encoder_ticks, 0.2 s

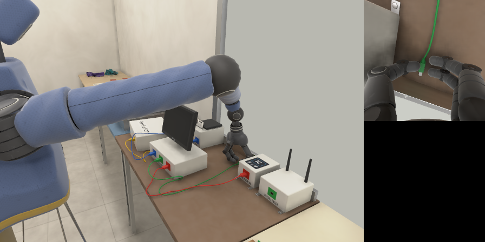R joints 104 20 -125 76 -65 11 42, 947 -183 14, 10 -10 -99, -24 96 -12, 18, tips 0 -21 159, 15 19 160, -15 19 160. Torso joints 637. Base. Camera 159 -929 658, 48 80 -37, 86 -52 0
3233,2278,628,2916,1307,2178,2527,18,0,-21,159,15,19,160,-15,19,160,637,0,0,2048

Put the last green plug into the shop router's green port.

3227,2306,651,2933,1332,2175,2545,18,0,-21,159,15,20,160,-15,20,160,637,0,0,2048
